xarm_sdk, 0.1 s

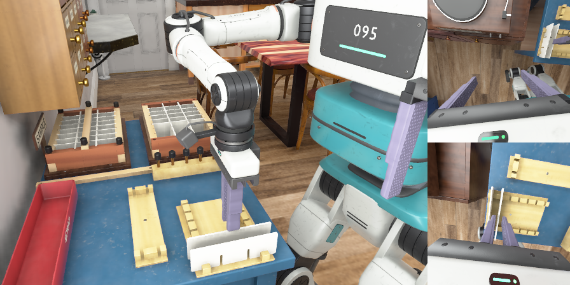R 400 -23 826, 0 0 -100, -23 -97 0, 18. L 330 290 1029, 0 0 -100, 0 -100 0, 128. Base. Camera 676 406 1263, -43 -77 -47, -87 49 0
right.set_servo_cartesian([399.6, -22.9, 826.2, 179.9, 0.0, -13.0])
right.set_gripper_position(121)
left.set_servo_cartesian([330.2, 289.8, 1029.2, -180.0, 0.0, 0.0])
left.set_gripper_position(850)
base.move(0.0, 0.0, 0.0)

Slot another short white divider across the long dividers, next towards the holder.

right.set_servo_cartesian([400.1, -22.1, 818.2, 180.1, -0.1, -13.0])
base.move(-0.1, 0.0, 0.0)
